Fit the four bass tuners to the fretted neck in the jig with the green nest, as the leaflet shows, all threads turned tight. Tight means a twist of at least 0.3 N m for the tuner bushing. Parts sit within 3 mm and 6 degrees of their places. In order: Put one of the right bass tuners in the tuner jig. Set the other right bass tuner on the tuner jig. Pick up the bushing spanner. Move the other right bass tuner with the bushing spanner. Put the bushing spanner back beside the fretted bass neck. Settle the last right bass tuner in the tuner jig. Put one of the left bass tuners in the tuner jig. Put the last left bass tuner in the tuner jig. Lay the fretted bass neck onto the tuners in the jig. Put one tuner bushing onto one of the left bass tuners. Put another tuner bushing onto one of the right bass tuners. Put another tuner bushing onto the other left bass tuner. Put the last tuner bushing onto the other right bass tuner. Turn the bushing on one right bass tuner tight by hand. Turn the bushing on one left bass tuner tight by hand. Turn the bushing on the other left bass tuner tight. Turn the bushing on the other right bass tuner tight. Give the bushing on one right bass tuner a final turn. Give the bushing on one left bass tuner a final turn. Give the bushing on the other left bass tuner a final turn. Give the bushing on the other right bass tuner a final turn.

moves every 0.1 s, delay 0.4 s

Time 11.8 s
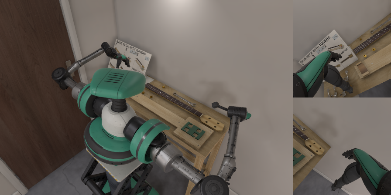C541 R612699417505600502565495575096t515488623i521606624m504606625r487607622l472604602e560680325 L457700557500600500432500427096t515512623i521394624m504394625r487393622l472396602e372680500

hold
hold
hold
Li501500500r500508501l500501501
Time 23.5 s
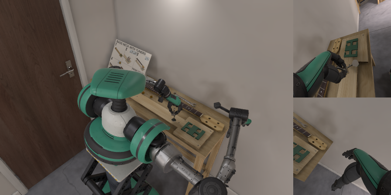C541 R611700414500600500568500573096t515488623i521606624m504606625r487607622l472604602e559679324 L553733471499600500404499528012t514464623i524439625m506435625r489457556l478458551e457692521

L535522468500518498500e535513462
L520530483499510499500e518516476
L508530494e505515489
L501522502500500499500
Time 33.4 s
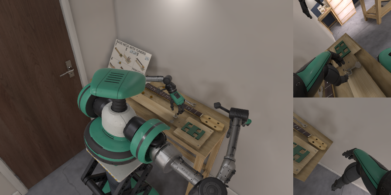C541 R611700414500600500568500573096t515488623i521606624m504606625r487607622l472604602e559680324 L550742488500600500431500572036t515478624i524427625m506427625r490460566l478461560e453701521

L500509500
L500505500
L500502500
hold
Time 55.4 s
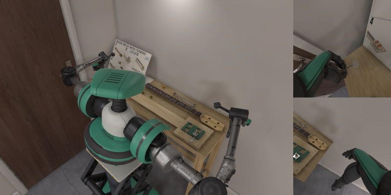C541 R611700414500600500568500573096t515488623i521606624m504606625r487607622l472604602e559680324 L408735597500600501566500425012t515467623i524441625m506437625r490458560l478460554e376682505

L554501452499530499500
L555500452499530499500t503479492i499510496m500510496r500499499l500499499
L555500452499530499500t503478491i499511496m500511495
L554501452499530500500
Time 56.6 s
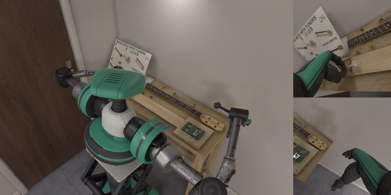C541 R611700414500600500568500573096t515488623i521606624m504606625r487607622l472604602e559680324 L473733541500600501451501413000t516456620i523448623m505442622r490458557l478459551e377683506

L553499453500530499500t502483492m500511495e547503526
L553500453499530499500
L553499453499530499500i497510496m500511495
L554500453499529499500t502485493i497511495
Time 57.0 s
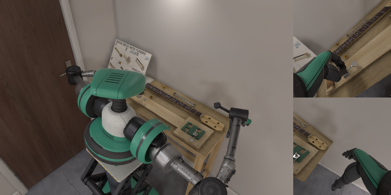C541 R611700414500600500568500573096t515488623i521606624m504606625r487607622l472604602e559680324 L495733522499600500419500441000t516456621i522448623m505443624r490457556l478459551e392684518

L554500453500529499500t499509504i500499501m501495503r500503510l501502509
L548500459500526499500t500506504i500501501m501498503
L528500476500516499500t500504504m501499503
L509500492t500500502m500502502
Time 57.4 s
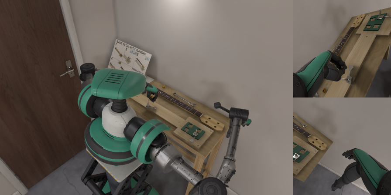C541 R611700414500600500568500573096t515488623i521606624m504606625r487607622l472604602e559680325 L516733503500600500402500479000t516453620i524448624m505449622r490457556l478459551e415687526

Lt500498499i499503499m500501499
Lt502485494i498508497m499507496r500500498l500500498
L500500500500500500500t503476489i496513495m499511494r500500497
Lt502485494i498508497m499507497l501500497
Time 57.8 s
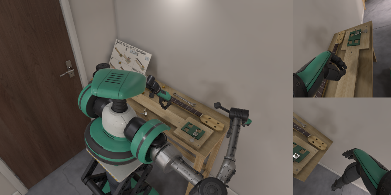C541 R612700414500600500568500573096t515488623i521606624m504606625r487607622l472604602e559680325 L532733490500600501400500508000t515459624i524449626m506447625r490460566l479461559e430688528

Lt501496499i499503499m500502500r500500497l501499497
Lt501499500i500502499m501500500r500500497
Li500501499m501500500l500500498
Lt500498499m499500500r500499498l500500498
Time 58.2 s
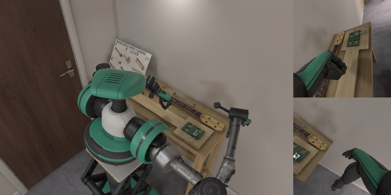C541 R611700414500600500568500573096t515488623i521606624m504606625r487607622l472604602e559680324 L532733490500600501400500508000t515455623i523450625m506450624r490460563l479461557e430689528

Lt500498499m499501500l500500499
hold
hold
Lt501497499i499502499r500500501l500500501
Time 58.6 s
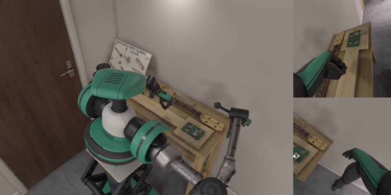C541 R611700414500600500568500573096t515488623i521606624m504606625r487607622l472604602e559680325 L532733490500600501400500508000t515457624i524449625m506448625r490460560l479460555e430689528

L490499503500501500500t501499500i499501500m501500500
L467499512499504500500t500507501i501493501m501492500r500500502l500500502
L446499520499506500500t500518501i501483501m501482500r500502503l501501504
L435500523499507500500t500522500i500479500m500479500r500502504l500501504
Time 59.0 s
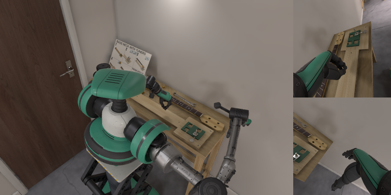C541 R611700414500600500568500573096t515488623i521606624m504606625r487607622l472604602e559680325 L532733490500600501400500508000t515457624i524449625m506449625r490459560l479460554e430689528

L434499523500507500500t500517500i499483499r500501503
L434500523500508501500i499491499r500500502l500500502
L435499523500508501500r500499501
L436499523499508501500m500499500r500499501
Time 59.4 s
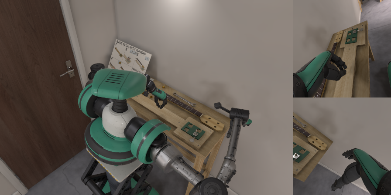C541 R611700414500600500568500573096t515488623i521606624m504606625r487607622l472604602e559680325 L514733496501600500401501514022t515471625i525435626m507434625r490461563l479461558e409688525

L435499523499507501500t500501500
L435500523499507501500e453489450
L435500523500507501500e461494450
L435499524500508501500e470498454
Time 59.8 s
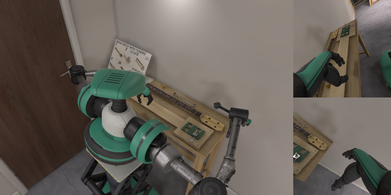C541 R611700414500600500568500573096t515488623i521606624m504606625r487607622l472604602e559680324 L491733504501600501403501523038t515480624i524427625m506426625r490460565l479461560e381684510

L435499524499508501500
L435500524499508501500
L435500524499508501500
L434500523499508501500
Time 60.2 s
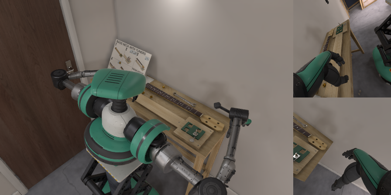C541 R611700414500600500568500573096t515488623i521606624m504606625r487607622l472604602e559680324 L462733515501600501406500534039t515480624i524426625m506426625r490460566l479461560e365681489

L435499523499507501500e494502482
L438500522500507501500e497503489
L449500519500506501500
L468500512500504501500
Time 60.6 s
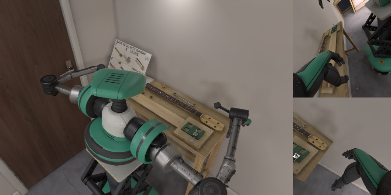C541 R611700414500600500568500573096t515488623i521606624m504606625r487607622l472604602e559680324 L439733523501600500409501542039t515480624i524426625m506426625r490460566l479461560e359680477

L485499506
hold
L499500501
hold
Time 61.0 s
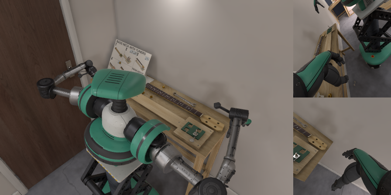C541 R611700414500600500568500573096t515488623i521606624m504606625r487607622l472604602e559680325 L417733530501600500413501550039t515481624i524426625m506426625r490460566l479461560e358680473

L499500500
hold
hold
L519494499493490505500
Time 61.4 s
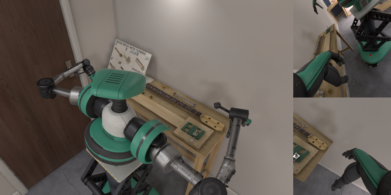C541 R611700414500600500568500573096t515488623i521606624m504606625r487607622l472604602e559680325 L414733531500600500414500550039t515481624i524426625m506426625r490460566l479461560e358680473

L538488499486480510500
L549485498482475514500
L548485498482475514500
L547486498483474514500
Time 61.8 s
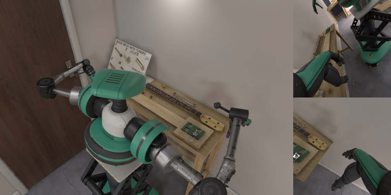C541 R611700414500600500568500573096t515488623i521606624m504606625r487607622l472604602e559680325 L414733531500600500413500550039t515481624i524426625m506426625r490460566l479461560e359680475

L546487498483474513500
L546489497483474513500
L546491497482474513500
L546493498482473513500
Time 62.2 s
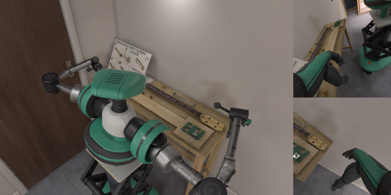C541 R611700414500600500568500573096t515488623i521606624m504606625r487607622l472604602e559680325 L433727530486595473402491519039t515481624i524426625m506426625r490460566l479461560e364678488

L545495498483473514500
L544498497483474514500
L544500496483474513500
L544501496483474513500
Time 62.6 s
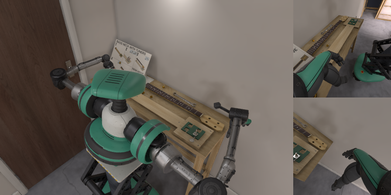C541 R611700414500600500568500573096t515488623i521606624m504606625r487607622l472604602e559680325 L454722527485580441405471485039t515481624i524426625m506426625r490460566l479461560e373680501

L544501496482474513500
L544502496482474513500
L543503496483474514500e524505516
L543502495483474514500
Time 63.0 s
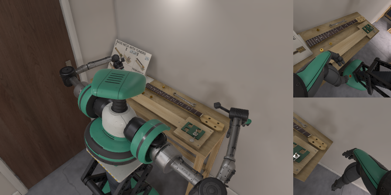C541 R611700414500600500568500573096t515488623i521606624m504606625r487607622l472604602e559680325 L470721526495563423420451465039t515481624i524426625m506426625r490460566l479461560e382684511

L543501495483474513500
L543503494482474513500
L540502494484475513500
L526501496490483509500
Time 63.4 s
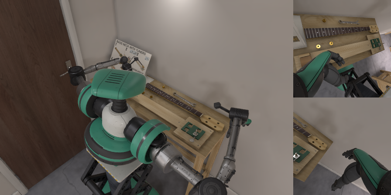C541 R611700414500600500568500573096t515488623i521606624m504606625r487607622l472604602e559680324 L488721524515543411446428456039t515481624i524426625m506426625r490460566l479461560e392687518

hold
L500499500
L499499500
hold
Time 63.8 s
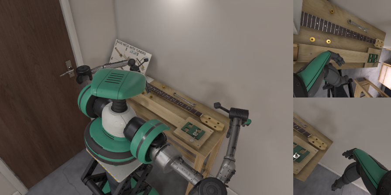C541 R611700414500600500568500573096t515488623i521606624m504606625r487607622l472604602e559680324 L507721522541526413476411462039t515481624i524426625m506426625r490460566l479461560e401689522

B500503500
L500500500499500500500 B500513501
B500527501
B500540502
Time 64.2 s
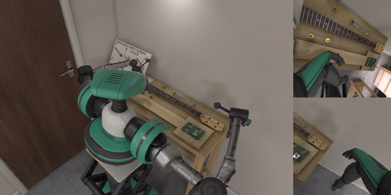C541 R611700414500600500568500573096t515488623i521606624m504606625r487607622l472604602e559680324 L507721522542526413477411462039t515481624i524426625m506426625r490460566l479461560e401689522

B500549502
B499552502
B499550502
B499543502
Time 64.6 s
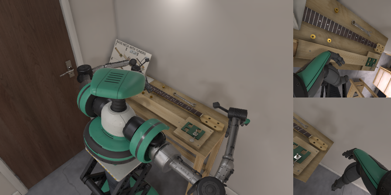C541 R605700420499600500568500573096t515488623i521606624m504606625r487607622l472604602e552680331 L501721527542526413477410462039t515481624i524426625m506426625r490460566l479461560e394689528

B500532501
B500517500
hold
hold
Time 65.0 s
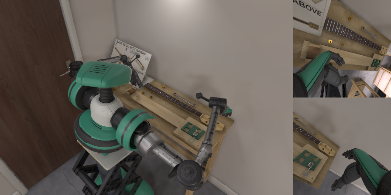C541 R590699434500600500568500574096t515488623i521606624m504606625r487607622l472604602e538680345 L485721541543525413477410463039t515481624i524426625m506426625r490460566l479461560e378689541

hold
hold
hold
hold
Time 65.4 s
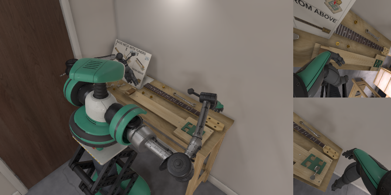C541 R586700438500600500568500574096t515488623i521606624m504606625r487607622l472604602e535680348 L481721545543525413477410463039t515481624i524426625m506426625r490460566l479461560e375689544

hold
hold
hold
Ri499500500m500490500r500496501
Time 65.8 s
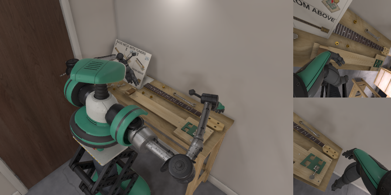C541 R586700438500600500568500574096t515488623i521606624m504606625r487607622l472604602e535680348 L481721545543525413477410462039t515481624i524426625m506426625r490460566l479461560e375689544

Ri497500500m500465493r500476499l501488505
Ri495500500m501445471r501442481l505457504
Ri495500500m502450457r502439455l507437481
Rm502472460r503460449l506449455
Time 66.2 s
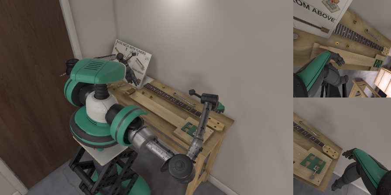C541 R586700438500600500568500574096t515488623i521606624m504606625r487607622l472604602e535680348 L481721544543526413477410462039t515481624i524426625m506426625r490460566l479461560e375689544

Rm501491478l502476457
Rr501499487l500498476
Rm500499495l501500494
Rr500500496l501500496
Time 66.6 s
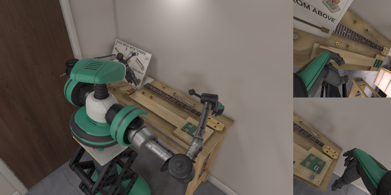C541 R586700438500600500568500574073t515488623i516605624m505548592r489544593l477550598e535680348 L481721544543526413477410462039t515481624i524426625m506426625r490460566l479461560e375689544

R500500501t500502501i500494502
R497506519t500507502i500487502
R494513543t500512501i500483498
R492518560500501500500t500513501i500488496
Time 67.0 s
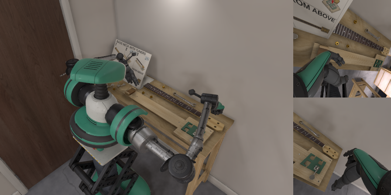C541 R586700438500600500568500574072t515488623i515605624m506544576r490540570l479539563e535680348 L481721544543525413477410462039t515481624i524426625m506426625r490460566l479461560e375689544

R492518564t500510500i500491489
R491518563i501490484
R490519562t500501498i501489487
R491519562501501500500t500505493i501490492
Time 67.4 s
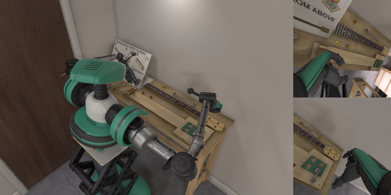C541 R585703448500600500568500574056t515495625i515589624m506543575r490540566l479539560e543681356 L481721544543526413477410462039t515481624i524426625m506426625r490460566l479461560e375689544

R491519563t500510486i500497498e519507554
R491518563t501511483i501495500e515505556
R491518563500501499500t501510487
R491519562t501509493
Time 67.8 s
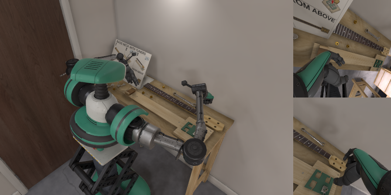C541 R581711474499600500568501573041t515504624i516577608m506543575r490540566l479539560e555685377 L481721544543526413477410462039t515481624i524426625m506426625r490460566l479461560e375689544

R492518562501501499500t500505499i501494498m500500499r500501499l500500499
R492520561501501499500t500499500i500499500r500501500
R492521561t500502500
R492529556501501499500
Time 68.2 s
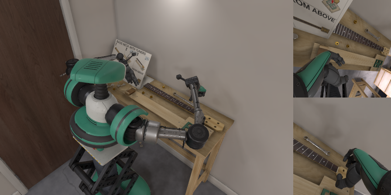C541 R577718499499600499569501572025t516517607i517571608m506543575r490540566l479539560e559687400 L481721544543526413477410462039t515481624i524426625m506426625r490460566l479461560e375689544

R494539549t501504499m500500501l500500501e485511545
R496543534t500501500e487512531
R498538520t500501500
R500527508
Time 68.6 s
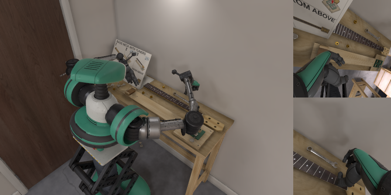C541 R574726524499600500570501571021t516520607i517569608m506543574r490540566l479539559e556691423 L481721544543526413477410462039t515481624i524426625m506426625r490460566l479461560e375689544

R500514503t500501500
R501504500
R500502500
hold
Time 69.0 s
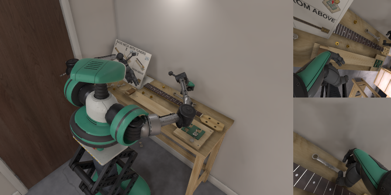C541 R571742536500600500570501571018t517523606i517570608m506543575r490541566l479539560e551696433 L481721545543525413477410462039t515481624i524426625m506426625r490460566l479461560e375689544

hold
hold
R504511500t500501500i500499500
R507522501t500504499i500496499m500500498r500500499l500500499
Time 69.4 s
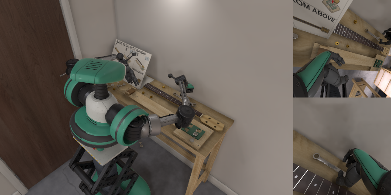C541 R572745537500600500571500571018t517524606i517570608m506543575r490541566l479539560e551696433 L481721544543525413477410462039t515481624i524426625m506426625r490460566l479461560e375689544

R507528501499500500500t500502499i500498499m500500499r500499500
R504524501t501501500i499500500
R502520501i500501501m500500501
R501516500t500499501
R500512500l500500501
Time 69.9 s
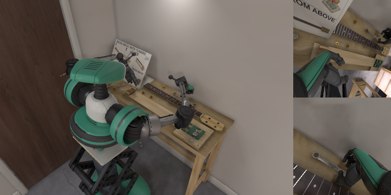C541 R573750537500600500571500571015t517526606i517568607m506543574r490541566l479539560e550699434 L481721544543526413477410462039t515481624i524426625m506426625r490460566l479461560e375689544

R500509499r500501500
R500507500
R500506500
hold
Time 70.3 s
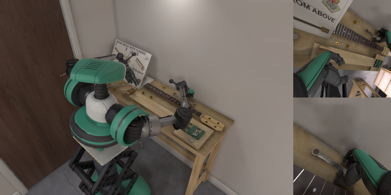C541 R574759537500600499570500571015t517526607i517568608m506543574r490540566l478539559e549702435 L481721544543526413477410462039t515481624i524426625m506426625r490460566l479461560e375689544

hold
hold
hold
hold
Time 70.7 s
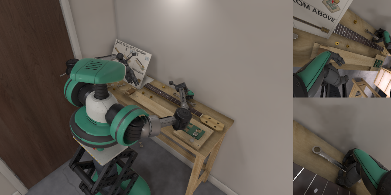C541 R574761537500600500570500571015t517525607i517568608m506543574r490541566l478539560e548703435 L481721544543525413477410462039t515481624i524426625m506426625r490460566l479461560e375689544

hold
R499499500
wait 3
R500501500
R500502500
hold
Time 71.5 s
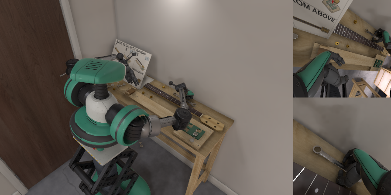C541 R574761537500600500571500571015t517525607i517568608m506543574r490541566l478539560e548703435 L481721544543525413477410462039t515481624i524426625m506426625r490460566l479461560e375689544

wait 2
Rt501505500i501495500
hold
Ri500495500
Ri500495500
Rt500501500i500495500
